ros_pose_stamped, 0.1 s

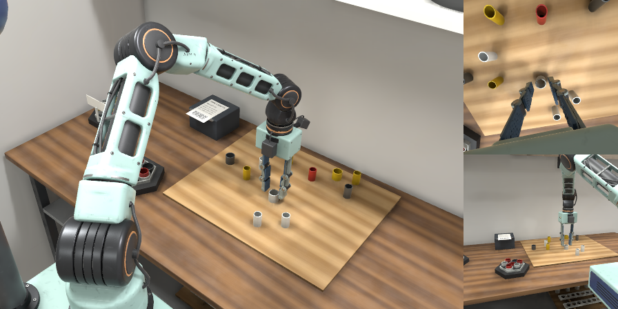R 576 34 54, 0 0 -100, 6 -100 0, 39. Base. Camera -261 -518 907, 61 51 -60, 65 -76 1
pose: {position: {x: 0.5762, y: 0.0345, z: 0.0541}, orientation: {x: -1.000, y: -0.030, z: 0.001, w: 0.002}}
gripper: {position: 0.0393}
base: {forward: 0.0000, left: 0.0000, turn_left: 0.000}

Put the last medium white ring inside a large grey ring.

pose: {position: {x: 0.5754, y: 0.0346, z: 0.0483}, orientation: {x: -1.000, y: -0.030, z: -0.002, w: 0.000}}
base: {forward: 0.0000, left: -0.0001, turn_left: 0.000}
